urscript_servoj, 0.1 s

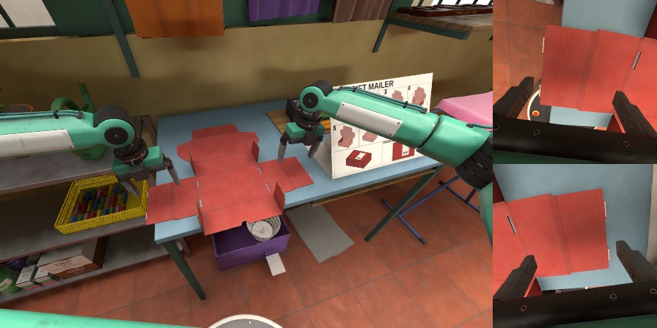R joints 88 31 -86 88 93 -90 36, 635 -124 74, -4 9 -100, 35 -93 -10, 105. L joints 115 64 -118 124 97 -74 78, 475 291 74, 4 -9 -100, 36 -93 10, 105. Torso joints 519. Base. Head 4 44. Camera 136 7 513, 71 5 -70, 7 -100 0
servoj([1.5355, 0.5477, -1.5068, 1.5416, 1.6203, -1.5647, 0.6304]) # right
rq_move(11) # right
servoj([2.0014, 1.1164, -2.0643, 2.1611, 1.6867, -1.2880, 1.3555]) # left
rq_move(12) # left
set_torso([0.519])
set_base([0.000, 0.000, 0.0000])
set_head([0.0723, 0.7684])

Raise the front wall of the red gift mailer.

servoj([1.4952, 0.5483, -1.5454, 1.5325, 1.5812, -1.5024, 0.6175]) # right
servoj([1.9472, 1.1070, -2.1171, 2.1520, 1.6104, -1.2199, 1.3632]) # left
set_torso([0.521])
